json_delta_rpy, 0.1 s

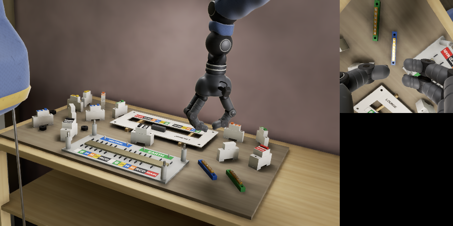R 572 -501 157, 0 0 -100, -65 76 0, 21, tips 0 -23 159, 15 21 160, -15 21 160. Base. Camera -533 -772 598, 89 32 -33, 37 -93 8

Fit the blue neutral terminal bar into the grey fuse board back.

{"arm": {"position": {"x": -1.0, "y": -3.4, "z": -23.7}}}
